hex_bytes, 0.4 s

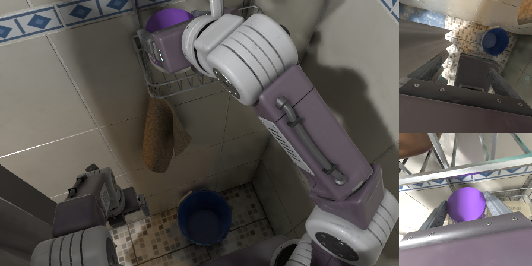R -44 408 402, -36 58 73, 90 0 44, 84. L -196 893 208, 0 100 0, 94 0 33, 110. Camera 1689, 0 89 46, 100 0 0

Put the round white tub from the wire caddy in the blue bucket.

6BF79E5068107FD7FE47E7FF7FD803800800800000
